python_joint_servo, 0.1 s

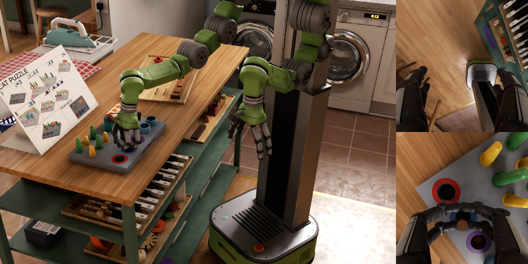R joints -12 32 26 36 147 99 -112, 681 -80 46, 20 1 -98, 6 -100 0, 0, tips 18 -9 130, 18 4 130, -18 18 130, -18 -18 130. L joints 18 -33 95 57 75 -164 146, 424 310 175, 0 0 -100, 0 -100 0, 126, tips 18 74 147, 18 -74 147, -18 -74 147, -18 74 147. Torso joints 779. Base. Camera 1307 1260 1016, -49 -69 -53, -82 58 1
right.servo_j([-0.207, 0.567, 0.454, 0.627, 2.574, 1.734, -1.953])
right.gripper.move(0.000)
right.move_thumb(0.018, -0.009, 0.130)
right.move_index(0.018, 0.004, 0.130)
right.move_middle(-0.018, 0.018, 0.130)
right.move_ring(-0.018, -0.018, 0.130)
left.servo_j([0.317, -0.581, 1.651, 0.994, 1.302, -2.868, 2.555])
left.gripper.move(0.126)
left.move_thumb(0.018, 0.074, 0.147)
left.move_index(0.018, -0.074, 0.147)
left.move_middle(-0.018, -0.074, 0.147)
left.move_ring(-0.018, 0.074, 0.147)
torso.move(0.779)
base.move(0.000, 0.000, 0.000)

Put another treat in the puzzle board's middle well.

right.servo_j([-0.205, 0.562, 0.451, 0.631, 2.580, 1.724, -1.950])
right.move_thumb(0.018, -0.007, 0.129)
right.move_index(0.018, 0.002, 0.128)
right.move_middle(-0.018, 0.016, 0.129)
right.move_ring(-0.018, -0.015, 0.129)
left.servo_j([0.317, -0.580, 1.650, 0.993, 1.302, -2.868, 2.555])
